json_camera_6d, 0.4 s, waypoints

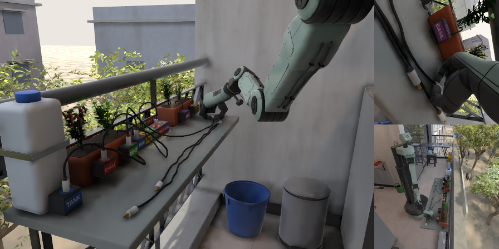R 119 -28 1391, 4 71 70, -99 -8 14, 0, tips 22 42 128, 27 69 130, 8 52 82, -13 48 73. Base. Camera 371, 0 -96 -28
{"arm": {"position": [0.119, -0.028, 1.391], "rotation": [-0.157, 0.695, -0.702, -0.987, -0.082, 0.139], "gripper": 0.000, "thumb": [0.022, 0.042, 0.128], "index": [0.027, 0.069, 0.130], "middle": [0.008, 0.052, 0.082], "ring": [-0.013, 0.048, 0.073]}, "base": [0.000, 0.000, 0.000]}

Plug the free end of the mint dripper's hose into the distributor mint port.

{"arm": {"position": [0.119, -0.027, 1.391], "rotation": [-0.156, 0.695, -0.701, -0.987, -0.081, 0.139], "gripper": 0.000, "thumb": [0.025, 0.059, 0.120], "index": [0.028, 0.052, 0.121], "middle": [0.008, 0.052, 0.077], "ring": [-0.013, 0.050, 0.069]}, "base": [0.000, 0.000, 0.000]}
